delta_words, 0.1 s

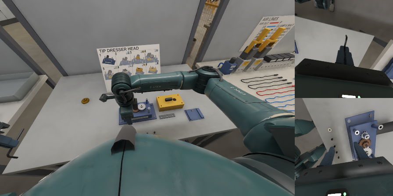R -87 425 240, -1 100 0, -18 -1 98, 61. L -459 351 94, 1 100 0, -98 0 -18, 4. Base. Head -10 50. Camera 1399, 0 77 64, 100 0 0

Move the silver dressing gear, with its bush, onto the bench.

R right 26 away 45 tipaway 0 L right 0 close 3 B500500500 E500500
